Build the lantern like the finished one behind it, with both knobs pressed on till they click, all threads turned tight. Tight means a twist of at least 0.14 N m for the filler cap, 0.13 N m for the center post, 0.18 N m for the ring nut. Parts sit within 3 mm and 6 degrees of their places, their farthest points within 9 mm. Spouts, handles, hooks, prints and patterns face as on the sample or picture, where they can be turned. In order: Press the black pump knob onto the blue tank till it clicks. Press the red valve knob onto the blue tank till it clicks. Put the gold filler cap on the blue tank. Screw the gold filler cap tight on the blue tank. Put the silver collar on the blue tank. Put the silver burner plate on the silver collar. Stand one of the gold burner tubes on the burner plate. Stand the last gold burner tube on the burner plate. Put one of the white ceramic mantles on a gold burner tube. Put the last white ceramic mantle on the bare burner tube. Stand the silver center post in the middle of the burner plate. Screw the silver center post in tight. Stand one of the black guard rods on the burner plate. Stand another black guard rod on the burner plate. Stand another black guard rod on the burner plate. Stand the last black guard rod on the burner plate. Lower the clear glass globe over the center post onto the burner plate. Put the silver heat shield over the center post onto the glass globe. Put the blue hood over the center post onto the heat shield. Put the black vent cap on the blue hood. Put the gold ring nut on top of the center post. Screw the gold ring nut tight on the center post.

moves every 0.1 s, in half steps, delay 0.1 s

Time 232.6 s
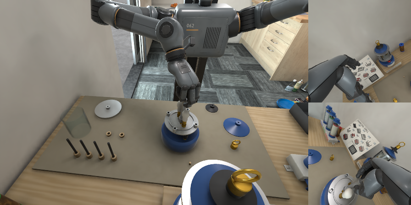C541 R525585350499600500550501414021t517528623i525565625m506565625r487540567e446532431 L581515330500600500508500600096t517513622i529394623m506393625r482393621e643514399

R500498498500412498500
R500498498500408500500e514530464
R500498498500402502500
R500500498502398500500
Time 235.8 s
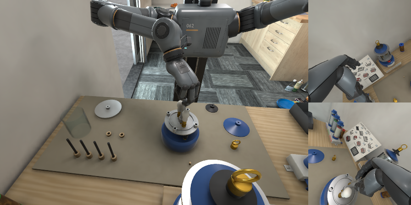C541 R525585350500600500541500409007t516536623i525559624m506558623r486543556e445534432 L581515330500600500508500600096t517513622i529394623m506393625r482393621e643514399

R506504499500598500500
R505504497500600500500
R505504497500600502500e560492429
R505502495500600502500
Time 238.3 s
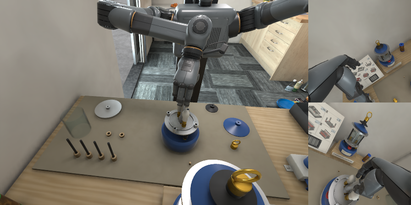C541 R526585350500600500466500406020t516529624i525565624m506565625r487540567e456533417 L581515330500600500508500600096t517513622i529394623m506393625r482393621e643515399

R498500500500402498500e455498564
R500500500500402498500
R498498500500404498500
R496498499500408498500
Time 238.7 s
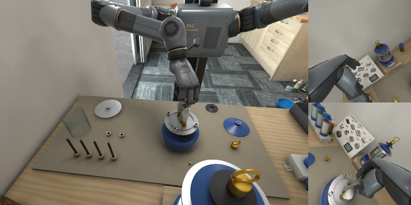C541 R525586350499600500538500407020t516529624i525565624m506565625r487540567e447533430 L581515330500600500508500600096t517513622i529394623m506393625r482393621e643514399

R497498497500408498500
R500498498500408500500
R500498498500408500500
R500498498500406500500
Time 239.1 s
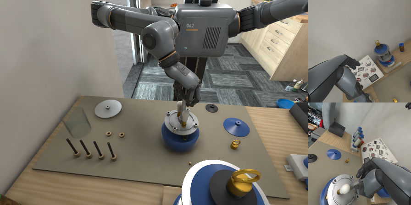C541 R525585350500600500588500453020t516529624i525565624m506565625r487540567e446535430 L581515330500600500508500600096t517513622i529394623m506393625r482393621e643514399

R500500498500402500500e541526437
R500500498500400502500
R500500498500400502500
R500500498500398502500t500502500m500499500e573514432
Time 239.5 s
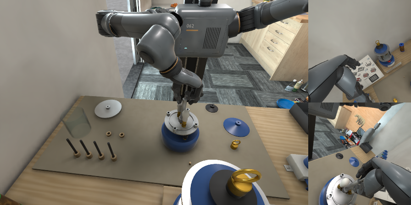C541 R525585350501600499597500523020t516529624i525565624m506565625r487540567e454541417 L581515330500600500508500600096t517513622i529394623m506393625r482393621e643515399

R500500500500398502500t501508498i500497499m500496499r500500499
R500498500501420504500t500502500i500499500m500499500r500499500
R500500500501458504500t501508498i500497500m500496499r500500499
Rt500498501i500499501m500500501r500500501
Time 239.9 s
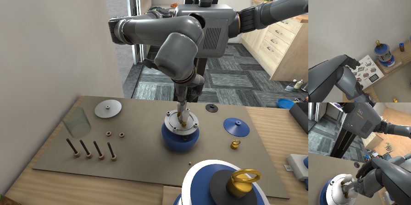C541 R525585349501600500564499577015t517532623i525564624m506563624r487540566e469544405 L581515329500600500508500600096t517513622i529394623m506393625r482393621e643515399

Rt500497500
Rt500497500i500497500m500497500
Rt500499500i499494500m500494500
hold
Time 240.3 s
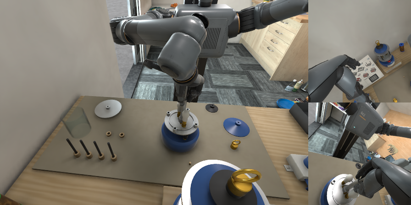C541 R525585350500600500563500578014t517530623i525561625m506561625r487540567e471544404 L581515330500600500508500600096t517513622i529394623m506393625r482393621e643515399

Ri500499500m500495500
Rm500494499
Rt500502500i500496499m500498499r500500499
Rt501508498i499493498m500496498r500500498
Rt501515496i499490497m500494496r500500497
Rt502519494i499488496m500491495r500500497
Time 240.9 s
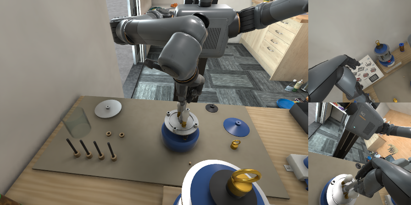C541 R525585350500600500563500578008t517533623i525559625m506556625r487540566e471544404 L581515330500600500508500600096t517513622i529394623m506393625r482393621e643515399

Rt502517494r500500497
Rt502515495i499488496m500492496r500500497
Rt502517494i499487495m500491496r500500497
R500500500500520500500r500500497
R498500500500558500500r500500497
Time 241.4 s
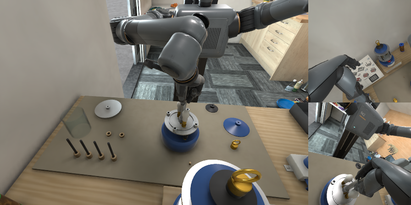C541 R525585350500600500563500578006t517534623i525559625m506555624r487540562e471544404 L581515330500600500508500600096t517513622i529394623m506393625r482393621e643515399

R498500500500588498500e430486553
R498500500500598498500m500492496r500501498
R498500502500600500500
R500502502500600500500
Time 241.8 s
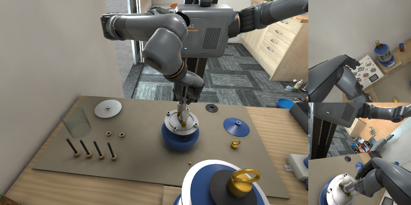C541 R525585350500600500594500533006t516534623i524558625m506554624r487541559e458542413 L581515330500600500508500600096t517513622i529394623m506393625r482393621e643515399

R501502504500598498500r500501499e450470569
R501502504500598498500
R501502504500596498500
R503502503500590498500
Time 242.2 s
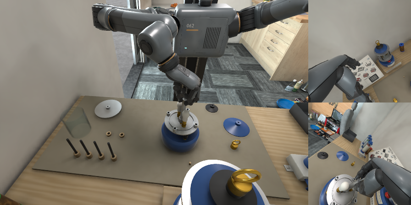C541 R525585350500600500592500460006t516534623i524558625m506554624r487542557e448536427 L581515330500600500508500600096t517513622i529394623m506393625r482393621e643514399

R503502503500588500500
R503502503500588500500
R505502503500592500500e509494486
R505502503500596500500
